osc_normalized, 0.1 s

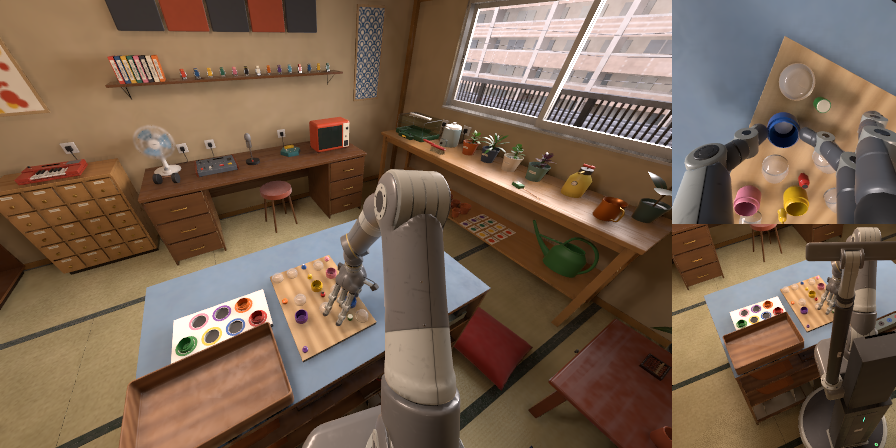R 557 -62 52, -2 2 -100, -57 82 3, 42, tips 0 -34 176, 30 107 171, 0 31 178, -30 109 169. Base. Camera 24 135 853, 77 -20 -61, -25 -97 0

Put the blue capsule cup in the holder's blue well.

[0.000, 0.000, 0.005, 0.000, 0.000, 0.000, 0.64, 0.000, 0.000, 0.000, 0.000, 0.000, 0.000, 0.000, 0.000, 0.000, 0.000, 0.000, 0.000, 0.000, 0.000, 0.000]
